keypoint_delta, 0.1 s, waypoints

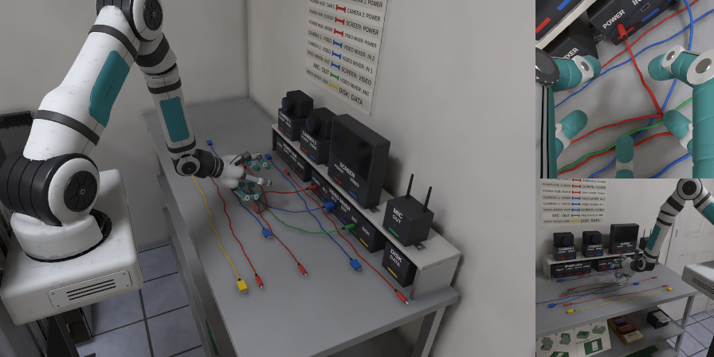R -25 637 1008, 78 49 39, -45 87 -19, 72, tips 0 -44 147, 41 -13 146, 26 36 146, -26 36 146, -42 -13 147. Base. Camera 755, 0 53 85, 100 0 0

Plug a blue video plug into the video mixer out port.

R500499499502496502498504500t500500500i501499500m501501500r500500500l500500500 B500514500
